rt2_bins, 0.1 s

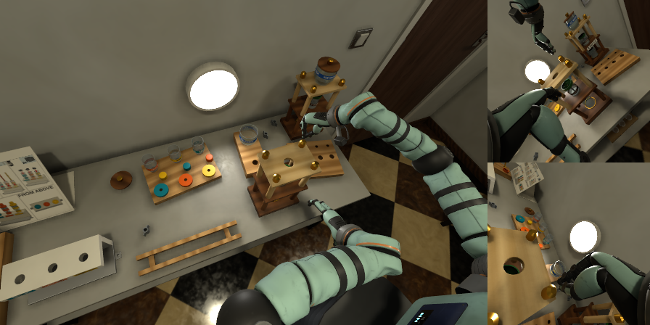R 611 -171 380, 0 -1 -100, 96 27 0, 0, tips 12 37 103, 21 42 105, 4 42 104. L 363 -26 334, 0 0 -100, -97 25 0, 81, tips 12 31 89, 18 -110 89, 3 -110 91. Base. Camera 390 287 965, 37 -34 -87, -58 -81 7

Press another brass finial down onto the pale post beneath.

0 128 128 128 128 128 128 255 128 128 128 128 128 128 128 128 128 128 128 128 128 128 128 0 128 128 128 128 128 128 128 128 128 128 128 128
